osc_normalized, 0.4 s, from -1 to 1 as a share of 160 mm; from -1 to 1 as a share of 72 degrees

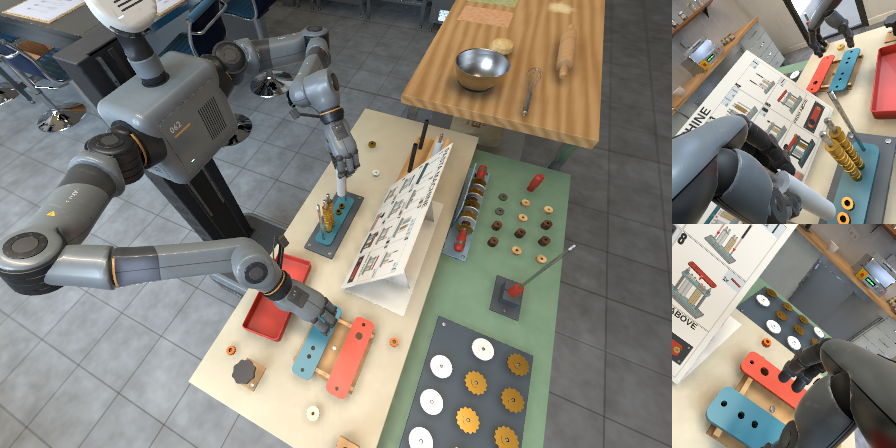R 624 -280 132, 0 -1 -100, 100 0 0, 70, tips 17 3 124, 28 90 125, 6 90 124, -16 90 121. L 517 91 212, 1 0 -100, -81 59 -1, 17, tips 17 -31 123, 25 -64 125, 6 -64 124, -14 -58 121. Base. Camera 799 -430 857, -27 46 -85, 89 44 -5

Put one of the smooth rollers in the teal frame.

[0.000, 0.000, 0.000, 0.000, 0.000, 0.000, -0.46, 0.000, 0.000, 0.000, 0.000, 0.000, 0.000, 0.000, 0.000, 0.000, 0.000, 0.000, 0.000, -0.013, 0.003, -0.232, 0.004, 0.004, -0.003, 0.96, 0.000, 0.000, 0.000, 0.000, 0.000, 0.000, 0.000, 0.000, 0.000, 0.000, 0.000, 0.000, 0.000, 0.000, 0.000]
